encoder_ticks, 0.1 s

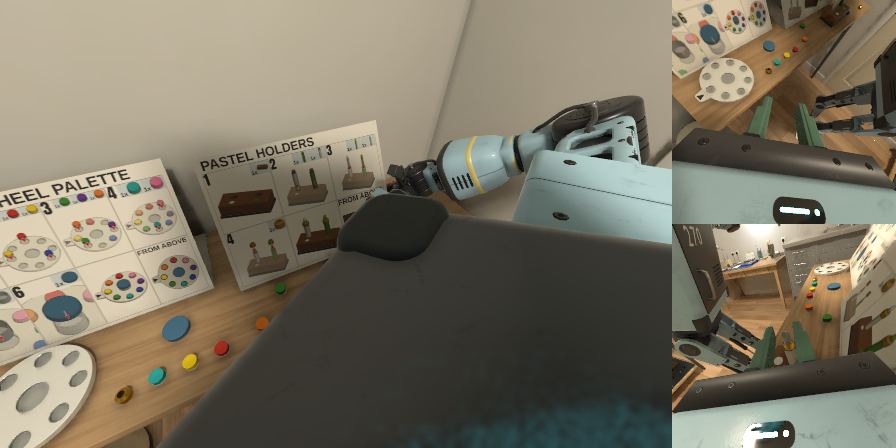R joints 101 99 -120 100 -10 76 54, 281 -398 125, 10 97 -20, 99 -11 0, 25. L joints 71 80 -46 111 -50 71 121, 412 296 249, 7 -77 -63, -99 -10 2, 34. Torso joints 467. Base. Head -54 46. Camera 120 -66 547, 41 -57 -72, -81 -58 0
3201,3170,677,3186,1936,2909,2666,25,2861,2958,1522,3314,1476,2855,3426,34,467,0,0,2048,1429,2569

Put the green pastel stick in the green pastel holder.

3205,3183,700,3192,1917,2918,2687,25,2861,2958,1522,3314,1477,2854,3425,34,467,0,0,2048,1429,2569
